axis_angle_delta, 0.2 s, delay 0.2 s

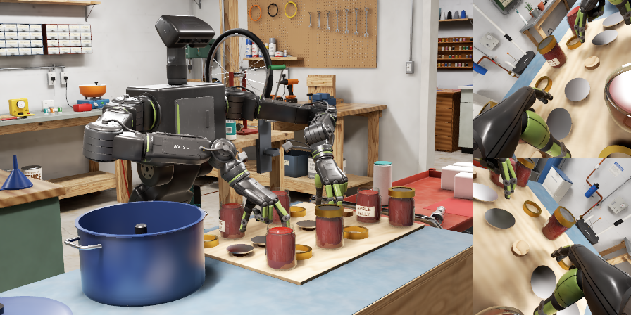R 519 -157 930, 1 0 -100, 92 38 1, 96, tips 14 -10 123, 24 104 125, 6 104 126, -10 40 66, -22 39 60. L 514 119 931, -1 0 -100, -87 50 1, 96, tips 15 11 124, 24 -104 125, 6 -104 125, -10 -40 66, -22 -39 60. Base. Camera 1518 -1282 1383, -69 71 -17, 72 69 -3

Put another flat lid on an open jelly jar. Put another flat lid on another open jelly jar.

right position: 0.0 -0.1 -2.0; rotation: -0.43 0.58 -0.69 0.7; gripper: 7.2; thumb: 0.1 1.5 0.1; index: 0.0 -1.5 0.1; middle: 0.0 -1.1 0.0; ring: 0.0 0.0 0.0; little: 0.0 0.0 -0.1
left position: 0.5 0.3 -2.1; rotation: 0.01 0.04 1.00 0.5; gripper: 7.5; thumb: 0.0 -1.1 0.1; index: 0.0 1.5 0.1; middle: 0.0 1.2 0.0; ring: 0.0 0.0 0.0; little: 0.0 0.0 -0.1
base: 0.0 0.0 0.0
